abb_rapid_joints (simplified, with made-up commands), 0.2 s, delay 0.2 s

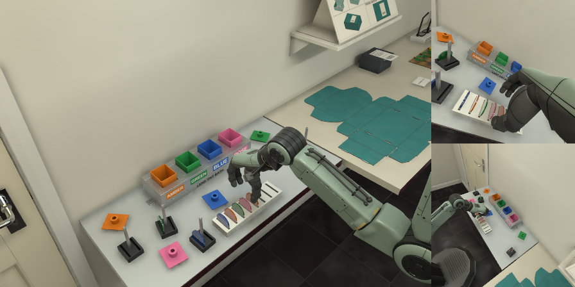R joints -4 -10 123 -10 -78 17, 500 14 103, 0 2 -100, 97 -24 0, 63, tips 19 15 148, 30 97 150, 8 97 150, -13 48 80. Torso joints 775. Base. Camera 34 570 843, 57 -54 -62, -71 -70 -4
MoveAbsJ [-3.7,-9.8,123.1,-9.6,-77.7,16.9], v10, fine, tool0;
g_MoveTo 62.7;
Set_thumb [19.2,15.1,148.2];
Set_index [30.5,97.2,150.3];
Set_middle [8.2,96.7,149.5];
Set_ring [-13.4,48.3,79.6];
Set_torso [775.3];
Set_base [0.0,0.0,0.0];

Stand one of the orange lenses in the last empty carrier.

MoveAbsJ [2.5,-10.9,121.0,-7.2,-73.7,11.6], v150, fine, tool0;
g_MoveTo 63.0;
Set_thumb [19.3,15.5,148.3];
Set_index [31.0,97.6,149.6];
Set_middle [8.2,96.2,149.7];
Set_ring [-13.4,48.3,79.0];
